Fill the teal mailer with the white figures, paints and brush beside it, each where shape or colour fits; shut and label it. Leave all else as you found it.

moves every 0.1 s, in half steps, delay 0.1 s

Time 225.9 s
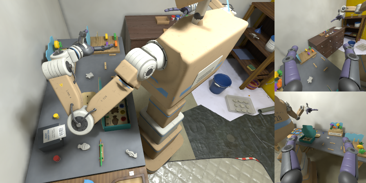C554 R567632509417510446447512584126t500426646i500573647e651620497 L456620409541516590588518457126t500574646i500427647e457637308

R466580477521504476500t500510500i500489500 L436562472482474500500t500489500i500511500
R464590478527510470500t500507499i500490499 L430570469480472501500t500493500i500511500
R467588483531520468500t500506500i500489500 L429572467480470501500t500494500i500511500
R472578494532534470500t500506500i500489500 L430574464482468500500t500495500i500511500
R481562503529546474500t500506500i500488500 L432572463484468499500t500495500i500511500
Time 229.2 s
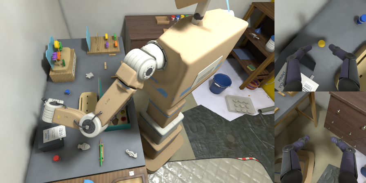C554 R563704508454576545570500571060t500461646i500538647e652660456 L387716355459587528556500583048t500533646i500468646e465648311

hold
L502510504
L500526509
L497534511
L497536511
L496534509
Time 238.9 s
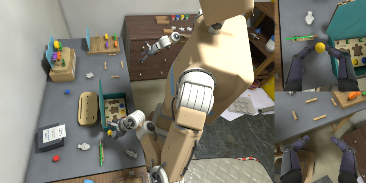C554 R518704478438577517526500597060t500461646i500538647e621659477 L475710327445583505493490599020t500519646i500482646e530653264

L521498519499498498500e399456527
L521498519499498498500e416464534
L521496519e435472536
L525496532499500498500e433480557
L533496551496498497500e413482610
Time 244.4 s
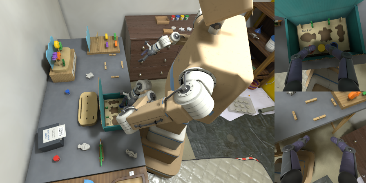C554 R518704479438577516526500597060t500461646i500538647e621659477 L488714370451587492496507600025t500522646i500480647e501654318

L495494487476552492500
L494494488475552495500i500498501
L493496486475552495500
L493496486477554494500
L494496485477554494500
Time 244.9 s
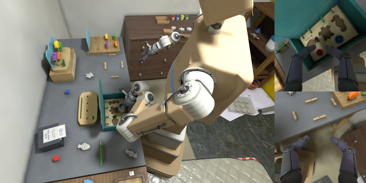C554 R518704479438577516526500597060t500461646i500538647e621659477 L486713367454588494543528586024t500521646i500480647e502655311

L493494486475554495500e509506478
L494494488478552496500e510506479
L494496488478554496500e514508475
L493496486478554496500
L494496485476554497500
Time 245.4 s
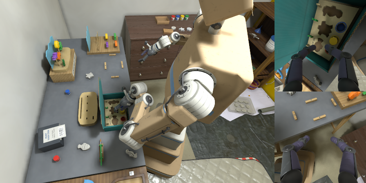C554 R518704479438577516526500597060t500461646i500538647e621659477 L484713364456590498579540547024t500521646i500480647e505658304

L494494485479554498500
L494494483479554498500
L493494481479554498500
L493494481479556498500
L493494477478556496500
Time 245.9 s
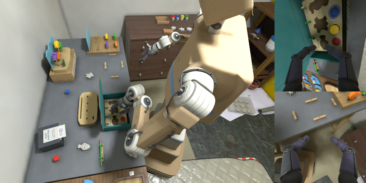C554 R518704478438577516526500597060t500461646i500538647e621659477 L482712360459591501591541493024t500521646i500480647e510660297

L494494476480550497500
L497496486488532499500
hold
hold
hold
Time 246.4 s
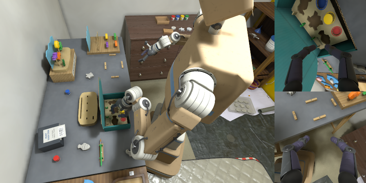C554 R518704478438577516526500597060t500461646i500538647e621659477 L481711357461592502585537462024t500521646i500480647e517663292

L501498497
L500498496498504501500
L499496489492524497500
L496494479485544497500
L493494474481552498500
L493494472479556499500
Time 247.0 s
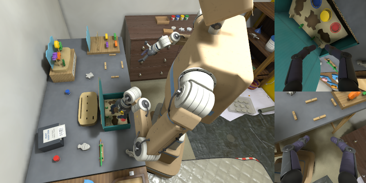C554 R518704478438577516526500597060t500461646i500538647e621659477 L480711355463593503578533446024t500521646i500480647e521664291

L492496468479556499500
L492500459480556501500
L491502448481558503500e554510486
L490502442479556504500e557510493
L489502440478556505500e565512505
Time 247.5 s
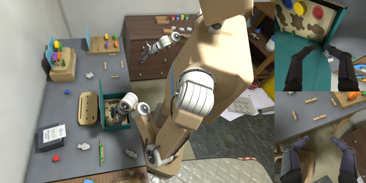C554 R518704478438577516526500597060t500461646i500538647e621659477 L478711345465594506539520410024t500521646i500480647e534668288

L489504440478556505500e568512519
L488506441478556505500e558510529
L486504446477556503500
L483504455476554501500
L483504459475556499500
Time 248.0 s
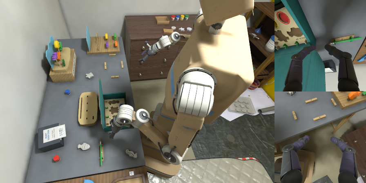C554 R518704478438577516526500597060t500461646i500538647e621659477 L475712329466594506488501401024t500521646i500480647e551671295

L483504462475556499500
L483502464475556499500
L484502465476556497500
L483504464476556497500
L482504464478556496500
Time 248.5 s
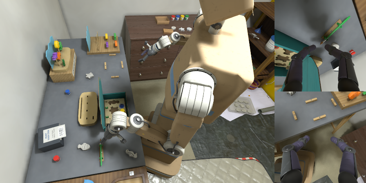C554 R518704478438577516526500597060t500461646i500538647e621659477 L470713319469595501440482422024t500521646i500480647e552672302

L483502464478556496500
L484502465479554495500
L484502465479552495500
L489502474484542495500
L492502480489532497500e487500509
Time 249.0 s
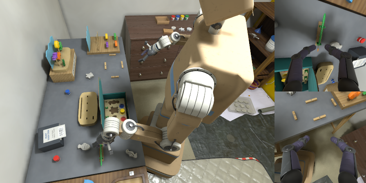C554 R518704478438577516526500597060t500461646i500538647e621659477 L465715310474596497409474466024t500521646i500480647e547673306

L495498487493518499500e493502513
L500498496e498500505
hold
hold
hold
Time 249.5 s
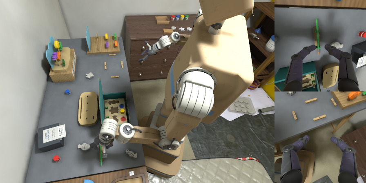C554 R518704478438576516526500597060t500461646i500538647e621659477 L464715307475597495405474482024t500521646i500480647e545672308

L501512497
L498528496
L497536495
L498540496
L497536499
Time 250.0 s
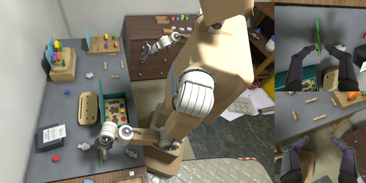C554 R518704478438577516526500597060t500461646i500538647e621659477 L463722306475597495405474482024t500521646i500480647e545672307

L497530499e492500488
L496524497e491500487
L498518496e494498492
L500510500503502501500e496498497
Le497500499
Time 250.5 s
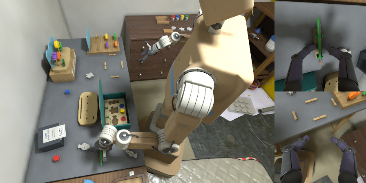C554 R518704478438576517526500597060t500461646i500538647e621659477 L462730306475597495405474482024t500521646i500480647e544672304

L502498499500500500500
Lt500495500i500505500
hold
Lt500495500i500505500
Lt500495500i500506499
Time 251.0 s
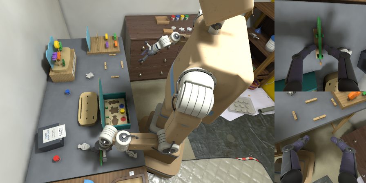C554 R518704478438577516526500597060t500461646i500538647e621659477 L462730307475597496405475483018t500517646i500482647e544672303

L499498498t500495500i500507499
Lt500495500
Lt500495500i500502499
Lt500495500
Lt500495500
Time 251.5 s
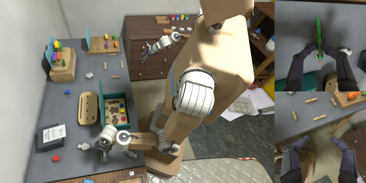C554 R518704478438577516526500597060t500461646i500538647e621659477 L462730307475597496405475483010t500510646i500483647e544672304

Lt500498499i500506498
Lt500496497i500512496
Lt500493495i500518493
Lt500491495i500520493
hold
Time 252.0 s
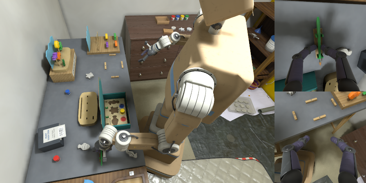C554 R518704478438576516526500597060t500461646i500538647e621659477 L462730307475597496405475483009t500508645i500482647e544672303

Li500519493
hold
hold
hold
hold
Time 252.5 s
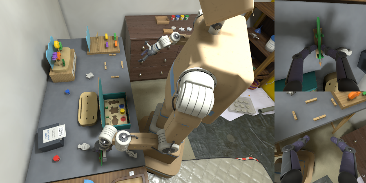C554 R518704478438577516526500597060t500461646i500538647e621659477 L462730307475597496405475483009t500508645i500483647e544672304

hold
hold
hold
hold
hold
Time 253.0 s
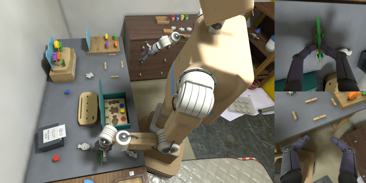C554 R518704478438577516526500597060t500461646i500538647e621659477 L462730307475597496405475483009t500508645i500483647e544672304

hold
hold
hold
hold
hold
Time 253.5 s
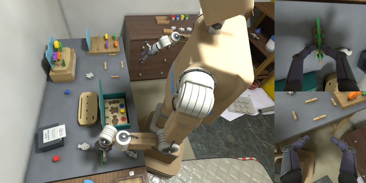C554 R518704478438577516526500597060t500461646i500538647e621659477 L462730307475597496405475483009t500508645i500483647e544672304

hold
hold
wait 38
Lt500494497i500516494
Lt500503499i500507497
Lt500510501i500499499
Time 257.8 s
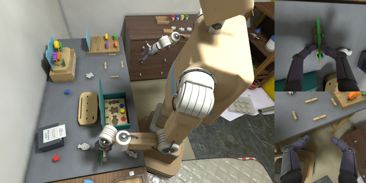C554 R518704478438577516526500597060t500461646i500538647e621659477 L462730307475597496405475483009t500508645i500483647e544672304

Lt500512501i500497500
Lt500510501i500497500
Li500497500
Lt500501500
hold
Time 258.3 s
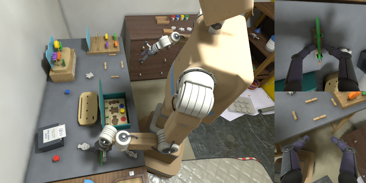C554 R518704478438577516526500597060t500461646i500538647e621659477 L462730306475597496405475483023t500521646i500481646e544672303

Li500500501
Li500501500
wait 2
L504486498
L506472499
L507456501
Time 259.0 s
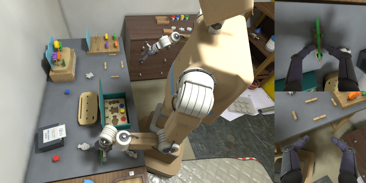C554 R518704478438577516526500597060t500461646i500538647e621659477 L462728306475597496405474483024t500520646i500480647e544672304

L510444502
L510448502
L507456501
L504472500
hold
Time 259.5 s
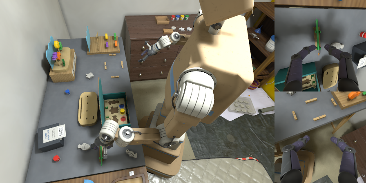C554 R518704478438577516526500597060t500461646i500538647e621659477 L464716307474597496405474483024t500520646i500480647e545673311

L501496497
hold
hold
L501512497
L499528498
L498536496
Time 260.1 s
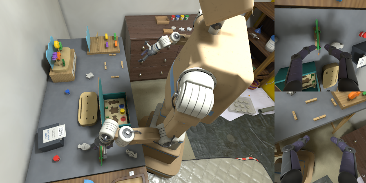C554 R518704478438577516526500597060t500461646i500538647e621659477 L464717307475597496405474483024t500520646i500480647e544673311

L496538497499502503500
L496536497
L496532497500500500500
L497526499
L497518499
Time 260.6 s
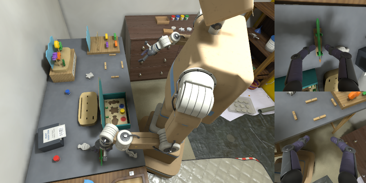C554 R518704478438577516526500597060t500461646i500538647e621659477 L463727306475597495405474483024t500520646i500480647e545672304

L501508497
hold
L502498499
Lt500495500i500505500
hold
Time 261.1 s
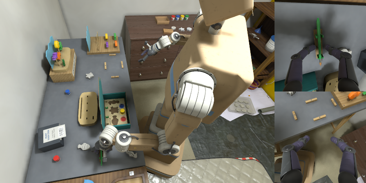C554 R518704478438577516526500597060t500461646i500538647e621659477 L463730306475597495405474483024t500520646i500480647e544672302

Lt500495500i500505500
Lt500495500i500501500
Lt500495500
Lt500495500
Lt500495500
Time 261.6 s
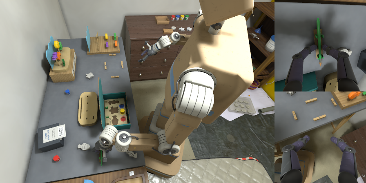C554 R518704478438577516526500597060t500461646i500538647e621659477 L463730306475597495405474483013t500513646i500483647e544672302

Lt500495500
Lt500495500
Lt500498499i500506498
Lt500495497i500512496
Lt500491495i500518493
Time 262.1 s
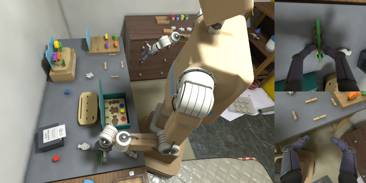C554 R518704478438577516526500597060t500461646i500538647e621659477 L462730306474597495405474483009t500508647i500482647e544672302

Lt500490495i500518493
Li500518493
Lt500490495
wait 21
Li500519492
hold
hold
Li500518493
hold
hold
hold
hold
hold
hold
hold
hold
hold
hold
hold
hold
hold
hold
L501498502
hold
hold
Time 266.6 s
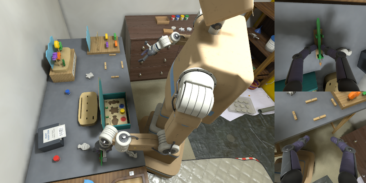C554 R518704478438577516526500597060t500461646i500538647e621659477 L463730306475597495405474483008t500508646i500483647e544672303

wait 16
Lt500495498i500509497
Lt500499500i500501500
Lt500502500i500498500
L501498502t500504500i500496500
Lt500512500i500493500
Li500495500
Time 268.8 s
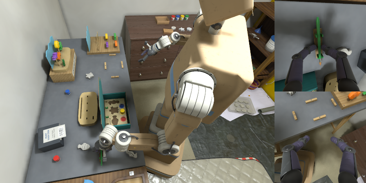C554 R518704478438577516526500597060t500461646i500538647e621659477 L462730307475597495405474483014t500511646i500481647e544672302

Li500500499
hold
Li500503500
hold
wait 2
L502488499
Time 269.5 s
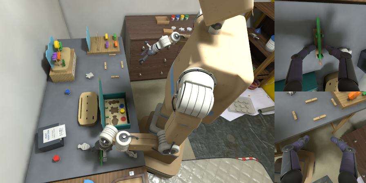C554 R518704478438577516526500597060t500461646i500538647e621659477 L462730306474597495405474483024t500521646i500480647e544672302

L504474500
L509460500
L509448500
L509446500
L509454500e501500524
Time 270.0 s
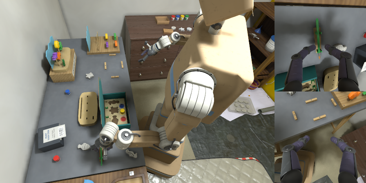C554 R518704478438577517526500597060t500461646i500538647e621659477 L464721307474597495405474483024t500521646i500480647e545673307

L506466499e500500513
Le500500504
L502494499
hold
hold
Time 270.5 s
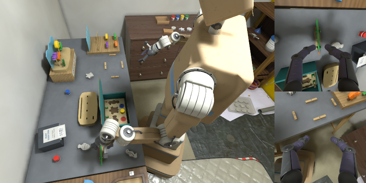C554 R518704478438577516526500597060t500461646i500538647e621659477 L465715307474597495405474483024t500521646i500480647e545673311

hold
L499514498
L497530499
L495538498
L495540498
L496538497
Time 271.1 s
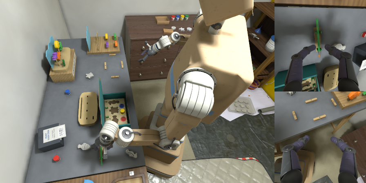C554 R518704478438577516526500597060t500461646i500538647e621659477 L464721307475597495405474483024t500521646i500480647e545673308

L496532497
L498524496
L499520498
hold
hold
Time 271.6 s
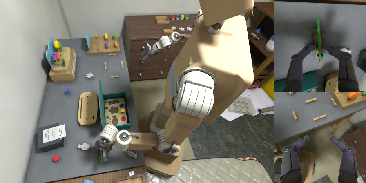C554 R518704478438577516526500597060t500461646i500538647e621659477 L463729307475597495405474483024t500521646i500480647e544672303

hold
L502498499t500495500i500506500
hold
Lt500495500i500506500
Lt500495500i500507499
Lt500495500i500507499
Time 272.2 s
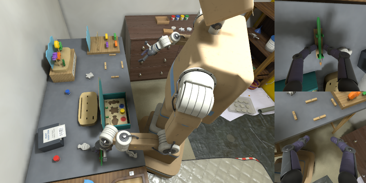C554 R518704478438577516526500597060t500461646i500538647e621659477 L463730307475597495405474483016t500516646i500483647e544672303

Lt500495500i500502499
Lt500495500
Lt500495500
Lt500499499i500504498
Lt500496498i500510497
